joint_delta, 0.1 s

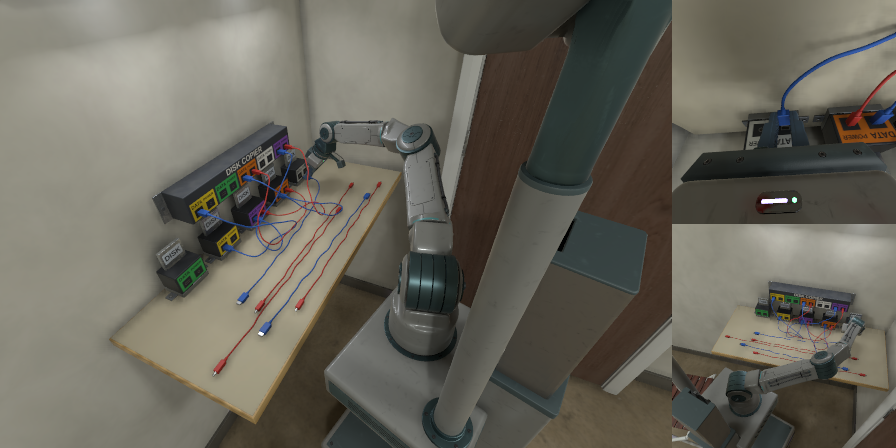R joints 61 69 65 67 -49 49 -23, 719 -316 46, 49 13 -86, -26 97 0, 16. Torso joints 471. Base. Camera -93 442 676, 52 -58 -62, -77 -64 -4

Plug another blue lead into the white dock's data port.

R483506497476502507496484 B500500500
